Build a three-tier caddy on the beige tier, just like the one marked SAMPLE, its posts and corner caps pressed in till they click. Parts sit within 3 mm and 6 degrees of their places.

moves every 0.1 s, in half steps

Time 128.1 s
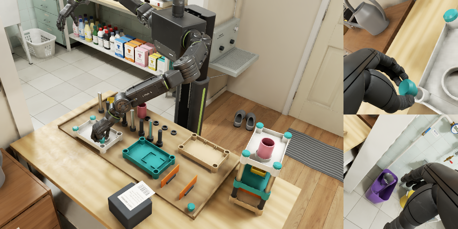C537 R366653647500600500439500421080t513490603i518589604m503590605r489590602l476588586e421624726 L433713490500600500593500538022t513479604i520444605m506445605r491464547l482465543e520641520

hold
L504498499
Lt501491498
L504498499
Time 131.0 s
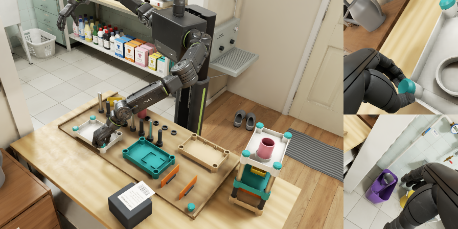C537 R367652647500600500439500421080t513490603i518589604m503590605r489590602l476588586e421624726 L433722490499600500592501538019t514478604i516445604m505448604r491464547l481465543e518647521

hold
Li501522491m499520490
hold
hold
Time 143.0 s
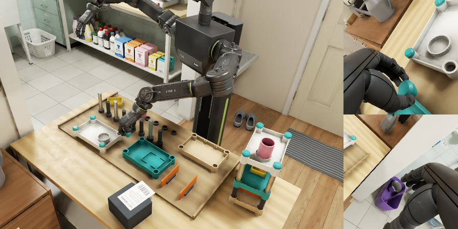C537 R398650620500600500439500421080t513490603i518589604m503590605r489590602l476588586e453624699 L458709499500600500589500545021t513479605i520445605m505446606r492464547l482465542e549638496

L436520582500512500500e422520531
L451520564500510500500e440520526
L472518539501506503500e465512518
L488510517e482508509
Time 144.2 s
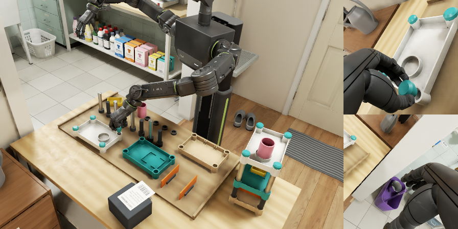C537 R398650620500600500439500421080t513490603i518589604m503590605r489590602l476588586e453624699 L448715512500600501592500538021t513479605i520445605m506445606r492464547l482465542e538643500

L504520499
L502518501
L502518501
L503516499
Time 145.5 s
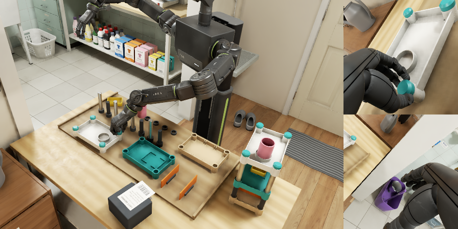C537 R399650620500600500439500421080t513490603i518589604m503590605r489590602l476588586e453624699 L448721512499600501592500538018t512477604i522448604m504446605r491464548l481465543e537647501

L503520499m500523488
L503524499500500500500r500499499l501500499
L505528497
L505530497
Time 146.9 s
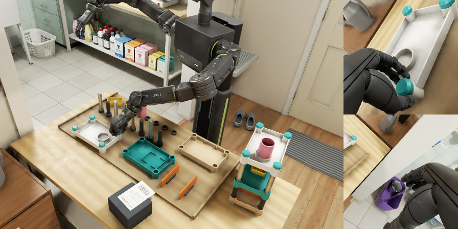C537 R398651620500600500439500421080t513490603i518589604m503590605r489590602l476588586e453624699 L448722512499600501592500538023t513480604i524445605m505443606r491464547l482465542e537648501

L504478501t500507500i500491500m500492500r500502502l500501503
L502456501t500508500i498488500m500492500r500501503
L502426501t500506500i497492500r500502505l500502505
L503404499t500502500i497498500r500500504l500501503
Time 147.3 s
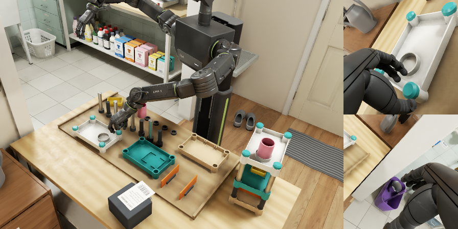C537 R398650620500600500439500421080t513490603i518589604m503590605r489590602l476588586e453624699 L448716512499600501592501538039t513487604i522434605m505435606r491465550l482466546e538643500

L504388499r500500502e513438498
L504382499r500500502l501500501e515436501
L504380501l501500501e513436504
L502380501r500500502l501500501
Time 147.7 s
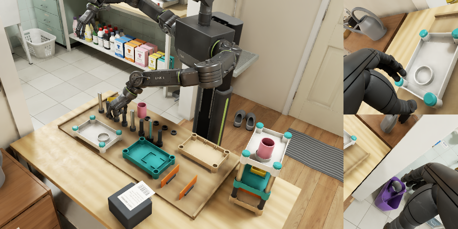C537 R398650620500600500439500421080t513490603i518589604m503590605r489590602l476588586e453624699 L448696512499600501592501539040t513487604i520435605m505434606r491466553l482467548e541632500

L502378501l500500501
L502378501r500500501l500500502
L504380499498500499500
L504382499r500501501e503448516
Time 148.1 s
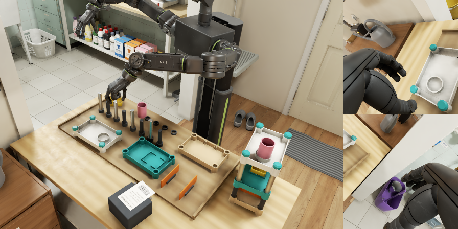C537 R398650620500600500439500421080t513490603i518589604m503590605r489590602l476588586e453624699 L448674512499600501592501539040t513487604i520435605m505434606r491466555l482467550e544623501

L504384501
L502390501
L502412501
L503436499
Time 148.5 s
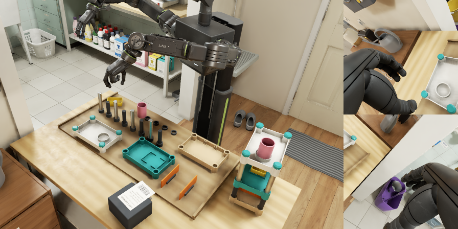C537 R398650620500600500439500421080t513490603i518589604m503590605r489590602l476588586e453624699 L448655512499600500592501539040t513487604i520435605m505434606r491466556l482467550e544615504

L504462499
hold
hold
hold
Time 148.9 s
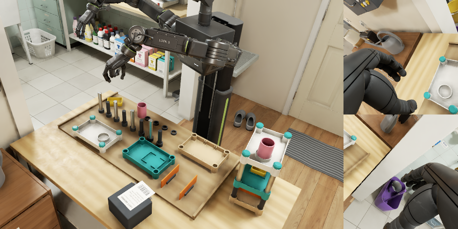C537 R398650620500600500439500421080t513490603i518589604m503590605r489590602l476588586e453624699 L448650512500600500592501539040t513487604i520435605m505434606r491466556l482467550e544614505

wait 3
L505500497
hold
hold
L503500499
hold
hold
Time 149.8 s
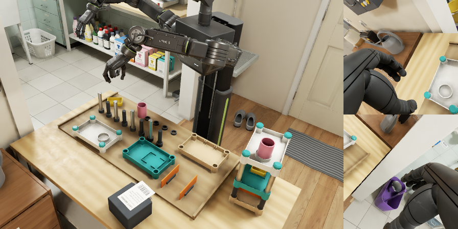C537 R398650620500600500439500421080t513490603i518589604m503590605r489590602l476588586e453624699 L448650512500600500592501539040t513487604i520435605m505434606r491466556l482467550e544614505

hold
B500503506
B501507516
B502513528
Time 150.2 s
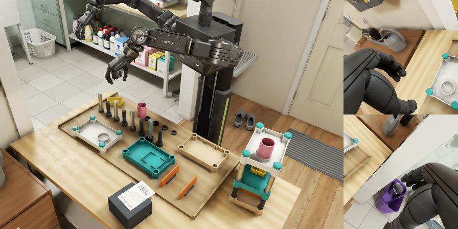C537 R399651614500600499441500419080t513490603i518589604m503590605r489590602l476588586e452624696 L452650508500600499591501541040t513487604i520435605m505434606r491466556l482467550e547614503

B502518540
B502523550
B503527558
L506498502500500500500 B503531565
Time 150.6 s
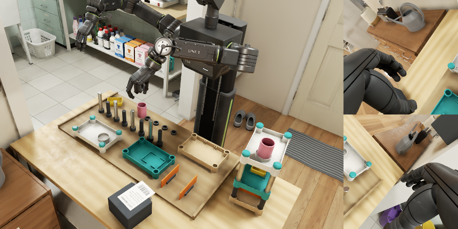C537 R408650580500600500455500411080t513490603i518589604m503590605r489590602l476588586e448624672 L477651483500600500583500555040t513487604i520435605m505434606r491466556l482467550e570614495

B503533572
B503535576
B503536578
B503537578
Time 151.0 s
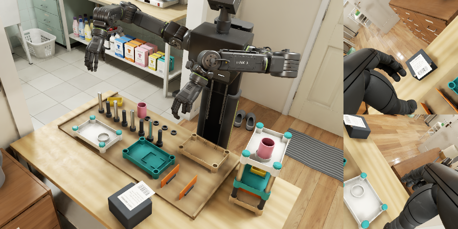C537 R430651535500600500476500403080t513490603i518589604m503590605r489590602l476588586e447624635 L519651456500600500569500573040t513487604i520435605m505434606r491466556l482467550e606614489

B503536577
B503534574
B502531569
B502529562
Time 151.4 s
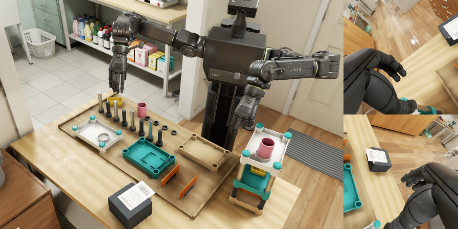C537 R460650498500600500498500400080t513490603i518589604m503590605r489590602l476588586e456624599 L564651441500600500551500586040t513487604i520435605m505434606r491466556l482467550e642614492

B502525554
B503520545
B502515535
B501511523
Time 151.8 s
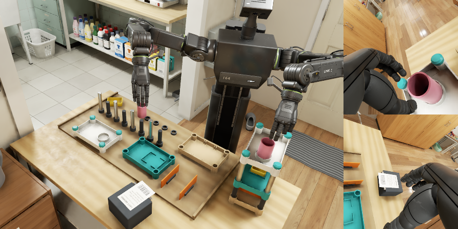C537 R481650480500600500510500401080t513490603i518589604m503590605r489590602l476588586e465624577 L592651436500600500540500592040t513487604i520435605m505434606r491466556l482467550e664614497

B501506511
hold
hold
hold
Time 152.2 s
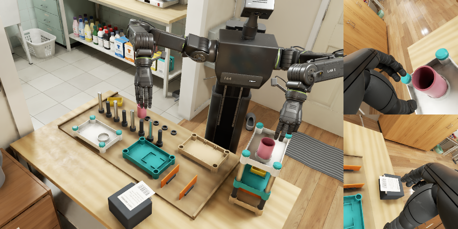C537 R482650479500600500511500401080t513490603i518589604m503590605r489590602l476588586e466624574 L593650436500600500539500592040t513487604i520435605m505434606r491466556l482467550e667614498

hold
hold
hold
hold
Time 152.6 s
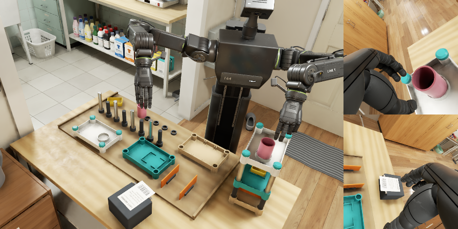C537 R482650479500600500511500401080t513490603i518589604m503590605r489590602l476588586e466624574 L594651436500600500539500592040t513487604i520435605m505434606r491466556l482467550e667614498

Ri501500500r500489501l500497502
Rm501500500r500467495l501480506
Ri502500500m502500500r501449473l505453495
Rr502457459l506449471
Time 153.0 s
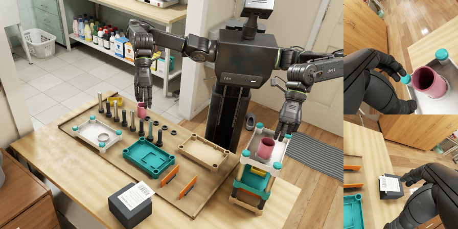C537 R482650479500600500511500401080t513490603i519589604m505590605r490544587l480551588e466624574 L593651436500600500539500592040t513487604i520435605m505434606r491466556l482467550e667614498

Rr502479460l504468461
Rr501495481l501492470
Rl500500489
Rr500500498l500501496
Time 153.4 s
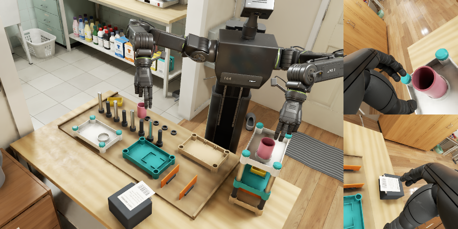C537 R482650479500600500511500401080t513489603i520589604m505590605r492533559l482532552e466624574 L593651436500600500539500592040t513487604i520435605m505434606r491466556l482467550e667614498

R503498503501500498500r500501497
R507498504499504491500
R511498506497508478500
R518498508496512463500e497510516
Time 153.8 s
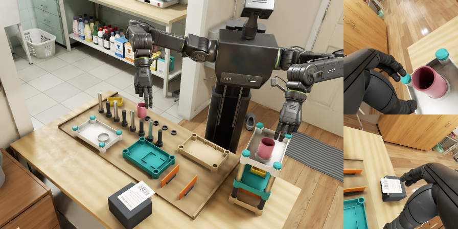C537 R483650479508600499508498400080t513489603i520589604m505590605r492534556l482533551e466625574 L593651436500600500539500592040t513487604i520435605m505434606r491466556l482467550e667614498

R524496510495518447500e495514521
R530490510494524430500e494522525
R535480510496528412500e492532529
R537468504498532394500e492544531
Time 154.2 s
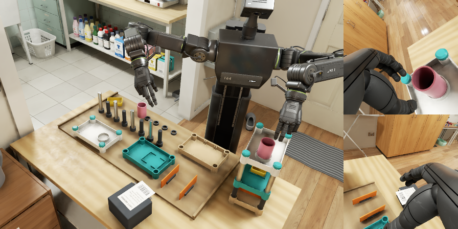C537 R490648480550586492492495400080t513489603i520589604m505590605r492534556l482533551e465629579 L593651436500600500539500592040t513487604i520435605m505434606r491466556l482467550e667614498

R532454498499536377500e492554525
R527440490502536362500e492566523
R514430484508534346500e494572513 Le498500499
R496426473516530332500e496580501
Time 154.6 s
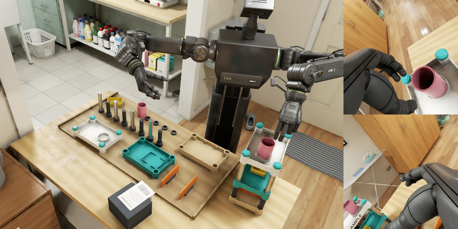C537 R495635478595519476473515405080t513489603i520589604m505590605r492534556l482533551e463640583 L593651436500600500539500592040t513487604i520435605m505434606r491466556l482467550e667614498

R480432459527524321500e499582485
R468448445538514312500e503584467
R466472425548502307500e507582448
R479504406561490305500e513578430
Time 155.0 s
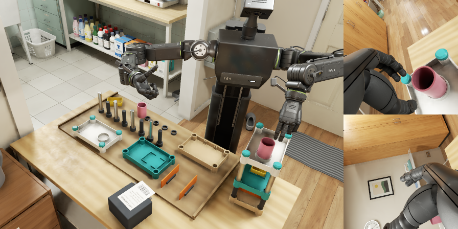C537 R488624466559429462509553415080t513489603i520589604m505590605r492534556l482533551e464654579 L593651436500600500539500592040t513487604i520435605m505434606r491466556l482467550e667614498

R507538386575478310500e517562411
R549570373587466318500e524548398
R595594369597460332500e527524389
R631614380608458349500
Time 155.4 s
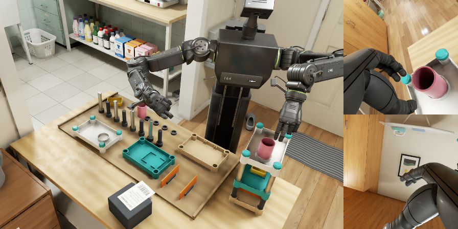C537 R494637442485436424580538453080t513489603i520589604m505590605r492534556l482533551e467664562 L593651436500600500539500592040t513487604i520435605m505434606r491466556l482467550e667614498

R646630399623464368500
R630642428632476390500e528452404
R595646462638490411500e523430419
R551638498639506431500e519418437
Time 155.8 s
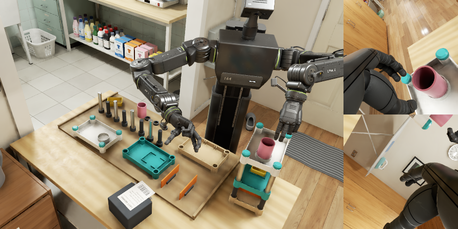C537 R514665429480523405598500480080t513489603i520589604m505590605r492534556l482533551e472658545 L594651436500600500539500592040t513487604i520435605m505434606r491466556l482467550e667614498

R514614528635516444500e519420449
R489582551625524454500e517420463 Le498496499
R476550564613528460500e517424474
R472520571598528466500e515428482
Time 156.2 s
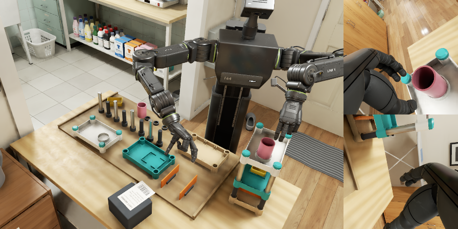C537 R513682438486585450593493463080t513489603i520589604m505590605r492534556l482533551e475644538 L594651436500600500539500592040t513487604i520435605m505434606r491466556l482467550e667613498

R473494569584528471500e514432490
R477478562568524474500e513440492
R480472552554522478500e511454491
R486470542542516482500e510466495
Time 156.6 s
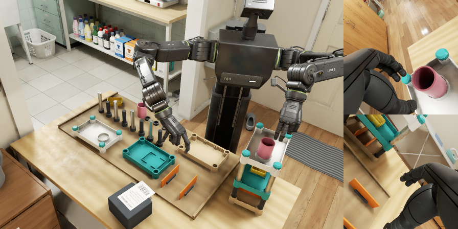C537 R509679450496599489585498448080t513489603i520589604m505590605r492534556l482533551e476633538 L593650436500600500539500592040t513487604i520435605m505434606r491466556l482467550e667613498

R490476530529512489500e508476494
R495484520517506493500e507486492
hold
R501496504
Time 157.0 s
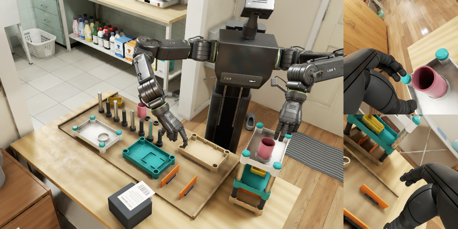C537 R508677453500600500583499444080t513489603i520589604m505590605r492534556l482533551e477630538 L593651436500600500539500592040t513487604i520435605m505434606r491466556l482467550e667613498

hold
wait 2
R503518503t500503501i500494501m500497500
R503542503499500497500t500509501i500488501m500491500
R501572503496500494500t500512501i500486501m500488500
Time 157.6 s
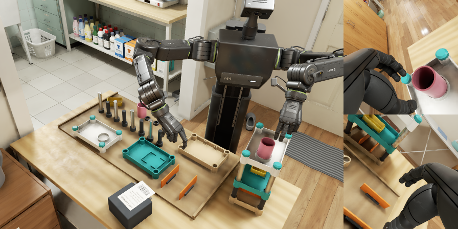C537 R508680453501600500583499444079t513493604i520582605m505586605r492534556l482533551e477631538 L594651436500600500539500592040t513487604i520435605m505434606r491466556l482467550e667613498

R499592502492502491500t500512500i500488500m500488500
R499608504493502489500t500511500i500489500m500488500e494552500
R501612504493500489500t500512500i500489500m500488500
R501610503493500489500t500514500i500489500m500488500
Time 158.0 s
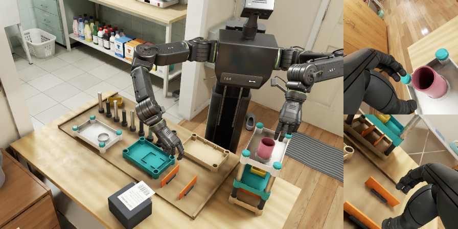C537 R508698453507600496583492444048t513508605i520567606m505570605r492534556l482533551e475640538 L593651436500600500539500592040t513487604i520435605m505434606r491466556l482467550e667613498

R501604503492500491500t500511500i500495500m500489500
R501586503494500492500t500503500i500496500m500495500
R501564504496500494500t500503500m500497500
R501534503t500507499i500494499m500496499r500500499l501500499
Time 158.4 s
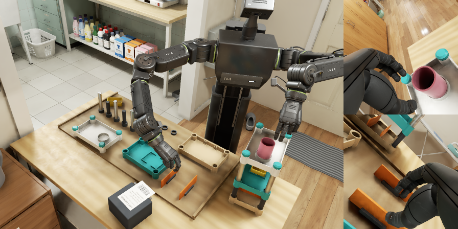C537 R508714453512599493582486445031t513517605i520560606m505561605r492534556l482533551e476650537 L593651436500600500539500592040t513487604i520435605m505434606r491466556l482467550e667613498

R501514503t500501500i500499500m500499500r500499500
Rt499500500i500501500r500499500
Rt500498500r500500501
hold
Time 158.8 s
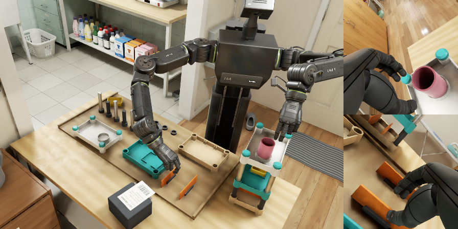C537 R508716453513599492582485445028t513519604i520560605m505560605r492534556l482533550e476652537 L593651436500600500539500592040t513487604i520435605m505434606r491466556l482467550e667613498

Rr500501500
hold
hold
R504496501
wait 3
R499512504498500499500t500502500i500497500m500497500
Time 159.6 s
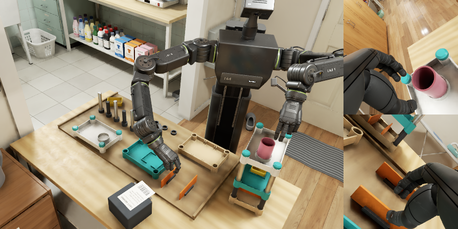C537 R508716453513599492582485445028t513519604i520560605m505560605r492534556l482533550e476652537 L593651436500600500539500592040t513487604i520435605m505434606r491466556l482467550e667613498

R497526503t500504500i500494500m500495500
R497540503t500504500m500495500
R499544502t500504500i500494500m500495500
R501540503t500504500i500494500m500495500
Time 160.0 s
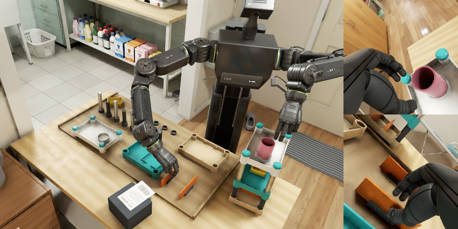C537 R507722453513599491582484445018t513523604i520554606m505554605r492534556l482533550e477655537 L593651436500600500539500592040t513487604i520435605m505434606r491466556l482467550e667613498

R501530503i500494500m500495500
R501516503t500503500i500494500m500495500
Rt500504500i500494500m500495500
R501500503t500504500i500494500m500495500
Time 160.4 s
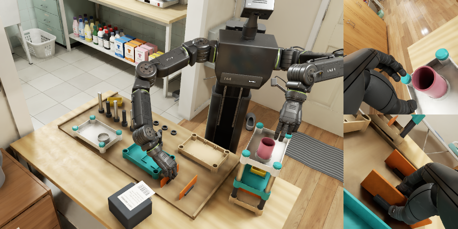C537 R507726453513599491582484445007t513527604i520547606m505548606r492534556l482533550e478658536 L593651436500600500539500592040t513487604i520435605m505434606r491466556l482467550e667613498

Rt500504500i500497499m500494499
Rt500504500i499499499m500495500
Rt500504500i499499499
Rt501516494i497489496m499493496r500500499
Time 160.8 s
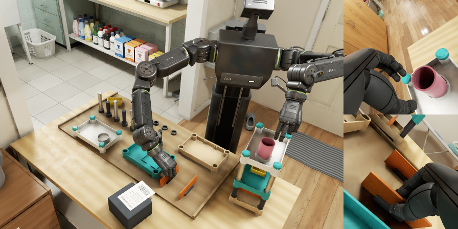C537 R507726453513599491582484445001t513530605i520544606m505543606r492534556l482533550e478658536 L594651436500600500539500592040t513487604i520435605m505434606r491466556l482467550e667613498

R501496503t504531483i495481491m498486490r500500497l500500498
R501482503t507540472i492475486m498480485
R503464505m498481486
R513454519t506539473m498482487r500500498l501500498
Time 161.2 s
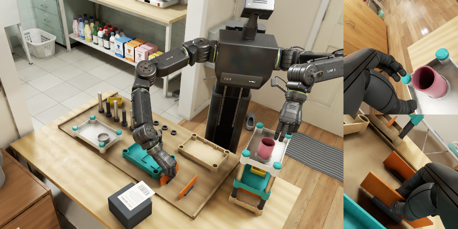C537 R507724453513599491582485445000t513532604i521542606m505542605r492534553l482533548e477656537 L593651436500600500539500592040t513487604i520435605m505434606r491466556l482467550e667613498

R526452534i492477487r500500498
R547458560r500500498l501500498
R564462581
R576470595i492477487r500500498l500500498e468462557
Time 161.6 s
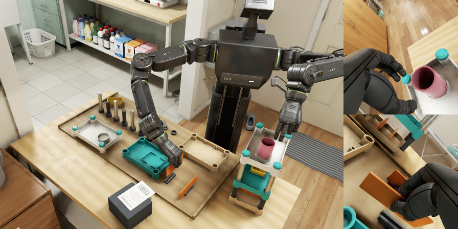C537 R514716462512599491582485444000t513532604i520542606m505542605r492534551l483533546e472651545 L593651436500600500539500592040t513487604i520435605m505434606r491466556l482467550e667613498

R580476601
R582484602
R582490602r500501498l500501499
R580498601
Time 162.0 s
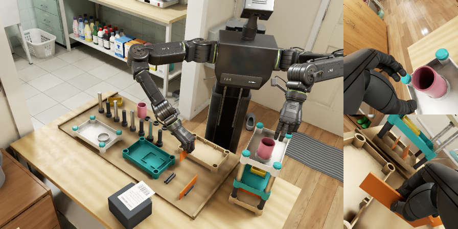C537 R527713479512599491582485444000t513532604i520542606m505542605r492534549l482533544e467645554 L593650436500600500539500592040t513487604i520435605m505434606r491466556l482467550e667614498

R576506595
R561512576e496504511
R543516553
R524514529r499501499l500501499
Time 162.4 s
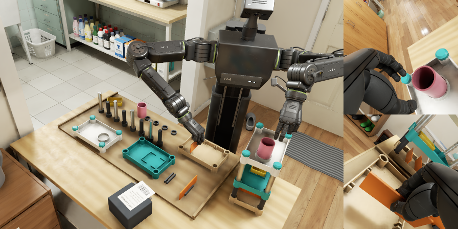C537 R538715493513599491582485444000t513532604i520542606m505542605r492535548l482534544e466645558 L594650436500600500539500592040t513487604i520435605m505434606r491466556l482467550e667614498

hold
hold
hold
hold
hold
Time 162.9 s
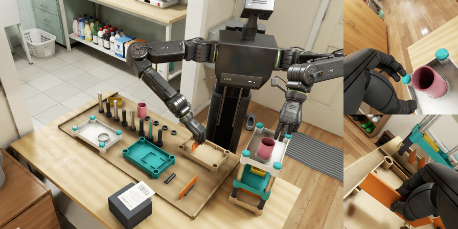C537 R539716495513599491582484445000t513532604i520542606m505542605r491535547l482535543e466646558 L593651436500600500539500592040t513487604i520435605m505434606r491466556l482467550e667614498

hold
R501500503
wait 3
R504500499511506506500
R508502496516510510500
R508502496505510504500
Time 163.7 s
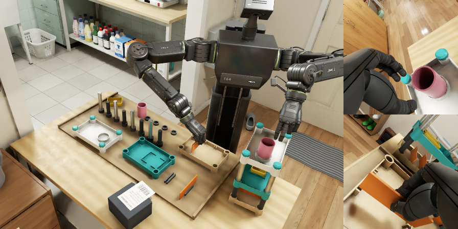C537 R540717495510599496581489442000t513532604i520542606m505542605r491535547l482535543e467645555 L593650436500600500539500592040t513487604i520435605m505434606r491466556l482467550e667614498

R504502499489504496500
R498506506479502487500
R497510509480500483500e490524535
R499510510487500487500e494522523
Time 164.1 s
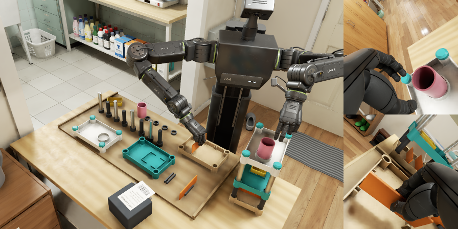C537 R540718494516598488579480441000t513532604i520542606m505542605r491535547l482535543e466647559 L594650436500600500539500592040t513487604i520435605m505434606r491466556l482467550e667614498

R502506507
R503504503504498495500
R502504501509498492500
R500504500
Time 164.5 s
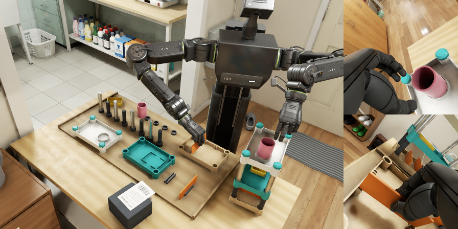C537 R540719495520597488578477442000t513532604i520542606m505542605r491535547l482535543e466649560 L594651436500600500539500592040t513487604i520435605m505434606r491466556l482467550e667614498

Re499508502
R499500504
R496500505
R496502505501500503500
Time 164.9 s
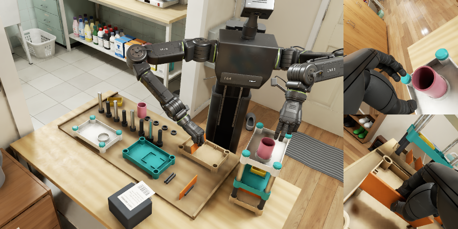C537 R539720495522597489578476442000t513532604i520542606m505542605r491535547l482535543e466650561 L593650436500600500539500592040t513487604i520435605m505434606r491466556l482467550e667613498

R499502504503500503500
R502504501509500510500
R507506498513500517500
R508510496514500520500
